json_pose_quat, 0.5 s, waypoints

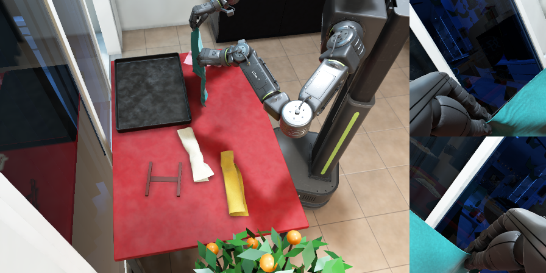R 635 12 299, 34 26 -90, 82 39 42, 0, tips 13 34 106, 21 42 106, 7 41 106, -8 36 47, -18 35 43. L 554 214 299, 42 -25 -87, -90 -6 -42, 0, tips 12 -32 106, 20 -39 104, 7 -39 106, -9 -36 47, -18 -35 43. Base. Camera 330 1171 1161, 13 -58 -81, -97 -23 1
{"right": {"position": [0.635, 0.012, 0.299], "rotation": [0.075, 0.515, 0.829, 0.205], "gripper": 0.000, "thumb": [0.013, 0.034, 0.106], "index": [0.021, 0.042, 0.106], "middle": [0.007, 0.041, 0.106], "ring": [-0.008, 0.036, 0.047], "little": [-0.018, 0.035, 0.043]}, "left": {"position": [0.554, 0.214, 0.299], "rotation": [0.062, -0.686, 0.682, -0.246], "gripper": 0.000, "thumb": [0.012, -0.032, 0.106], "index": [0.020, -0.039, 0.104], "middle": [0.007, -0.039, 0.106], "ring": [-0.009, -0.036, 0.047], "little": [-0.018, -0.035, 0.043]}, "base": [0.000, 0.000, 0.000]}

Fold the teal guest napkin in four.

{"right": {"position": [0.617, 0.003, 0.258], "rotation": [0.076, 0.515, 0.829, 0.207], "thumb": [0.014, 0.053, 0.100], "index": [0.018, 0.034, 0.103], "middle": [0.005, 0.033, 0.102], "ring": [-0.009, 0.035, 0.047]}, "left": {"position": [0.534, 0.207, 0.257], "rotation": [0.062, -0.686, 0.682, -0.247], "thumb": [0.014, -0.049, 0.099], "index": [0.018, -0.033, 0.102], "middle": [0.005, -0.032, 0.102]}}
